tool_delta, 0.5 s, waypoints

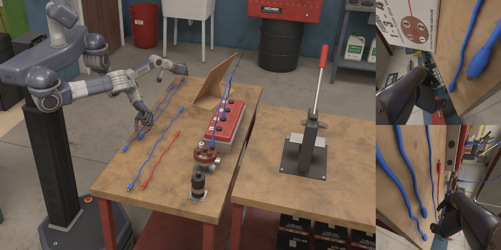R -216 1087 1655, -23 60 -77, 96 0 -28, 21, tips 15 21 125, 15 72 125, 7 43 74, -10 40 66, -21 40 60. L -23 1090 2290, 23 60 76, -96 0 28, 21, tips 15 -21 124, 15 -72 125, 6 -43 74, -10 -40 66, -22 -39 59. Base. Camera 1137, 0 54 84, 100 -1 0

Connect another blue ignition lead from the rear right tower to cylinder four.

R520500516500500500489t500508499i500493499m500500500r500500499l500500500 L520500515500500500491t500493499i500507499m500500500r500499500l500500500 B500500500
